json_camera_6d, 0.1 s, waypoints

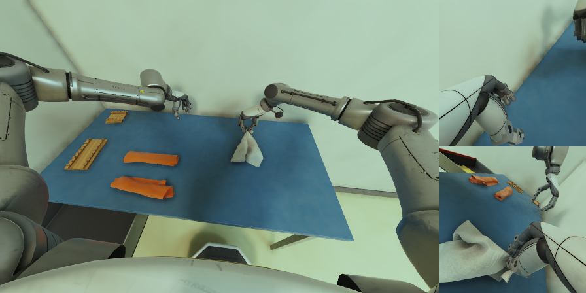R 140 -85 758, -1 64 77, -99 -9 7, 0, tips 18 45 133, 26 60 135, 7 61 135, -11 55 132. L -191 -172 765, -1 65 76, -46 67 -58, 60, tips 12 -13 134, 25 -89 136, 6 -89 135, -12 -89 131. Base. Head 6 50. Camera 740, 0 -64 -77
{"right": {"position": [0.140, -0.085, 0.758], "rotation": [-0.117, 0.762, -0.636, -0.993, -0.095, 0.070], "gripper": 0.000, "thumb": [0.018, 0.045, 0.133], "index": [0.026, 0.060, 0.135], "middle": [0.007, 0.061, 0.135], "ring": [-0.011, 0.055, 0.132]}, "left": {"position": [-0.191, -0.172, 0.765], "rotation": [0.886, 0.357, -0.296, -0.464, 0.670, -0.580], "gripper": 0.060, "thumb": [0.012, -0.013, 0.134], "index": [0.025, -0.089, 0.136], "middle": [0.006, -0.089, 0.135], "ring": [-0.012, -0.089, 0.131]}, "base": [0.000, 0.000, 0.000], "head": [0.106, 0.874]}

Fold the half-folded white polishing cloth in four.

{"right": {"position": [0.143, -0.091, 0.777], "rotation": [-0.121, 0.766, -0.631, -0.993, -0.096, 0.073], "gripper": 0.001, "thumb": [0.019, 0.058, 0.128], "index": [0.024, 0.051, 0.132], "middle": [0.006, 0.058, 0.133], "ring": [-0.011, 0.056, 0.132]}, "left": {"position": [-0.190, -0.172, 0.765], "rotation": [0.886, 0.357, -0.295, -0.464, 0.669, -0.581], "gripper": 0.060, "thumb": [0.012, -0.013, 0.134], "index": [0.025, -0.089, 0.136], "middle": [0.006, -0.089, 0.135], "ring": [-0.012, -0.090, 0.131]}, "base": [0.001, 0.000, 0.000], "head": [0.107, 0.874]}
